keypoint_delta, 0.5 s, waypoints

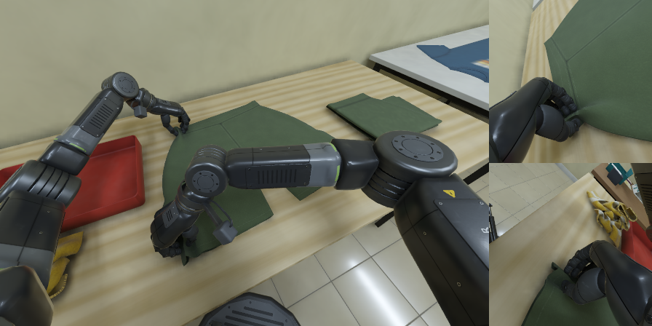R -153 441 133, 0 100 0, -88 0 -47, 12, tips 15 36 123, 21 63 125, 4 63 125, -12 64 122, -27 66 109. L -253 440 535, -1 100 3, -85 0 -53, 13, tips 15 -33 124, 21 -60 124, 4 -62 125, -12 -63 122, -28 -65 109. Base. Head 11 40. Camera 456, -2 76 65, 100 3 0

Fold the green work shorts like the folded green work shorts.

R505502504490499494511499506t505538480i499477490m500488495r500493500l499493500 L504503503511500506489500492t505460480i499520492m500512496r500507500l500507500 B500500500 E499501
